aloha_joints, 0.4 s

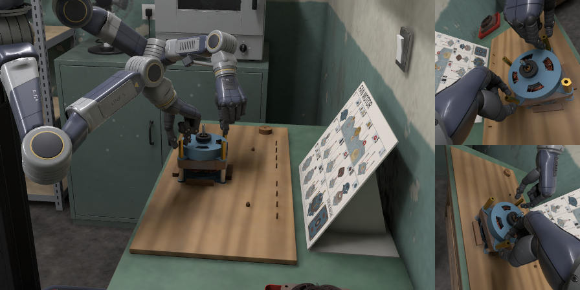R joints 46 51 -82 111 50 -73 8, 436 -58 127, 0 -1 -100, 67 74 -1, 8, tips 15 31 124, 15 64 125, 7 44 67, -9 40 62, -21 40 56. L joints 29 58 -64 76 73 -74 -37, 541 58 127, 0 1 -100, -31 95 1, 7, tips 15 -31 124, 16 -63 125, 7 -43 66, -10 -40 59, -21 -39 54. Torso joints 645. Base. Camera 635 -1278 643, -8 92 -39, 100 9 2
[0.504, 1.017, -1.110, 1.335, 1.279, -1.300, -0.646, 0.07, 0.015, -0.031, 0.124, 0.016, -0.063, 0.125, 0.007, -0.043, 0.066, -0.010, -0.040, 0.059, -0.021, -0.039, 0.054, 0.808, 0.892, -1.428, 1.943, 0.864, -1.276, 0.133, 0.08, 0.015, 0.031, 0.124, 0.015, 0.064, 0.125, 0.007, 0.044, 0.067, -0.009, 0.040, 0.062, -0.021, 0.040, 0.056, 0.645, 0.000, 0.000, 0.000]

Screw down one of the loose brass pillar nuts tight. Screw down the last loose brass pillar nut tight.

[0.475, 0.859, -1.124, 1.633, 0.553, -1.361, 0.419, 0.01, 0.015, -0.036, 0.124, 0.015, -0.058, 0.125, 0.007, -0.043, 0.074, -0.010, -0.040, 0.066, -0.021, -0.039, 0.059, 0.674, 1.061, -1.341, 1.578, 1.553, -1.370, -0.907, 0.02, 0.015, 0.035, 0.124, 0.015, 0.059, 0.125, 0.006, 0.044, 0.074, -0.009, 0.040, 0.065, -0.021, 0.039, 0.059, 0.645, 0.000, 0.000, 0.000]
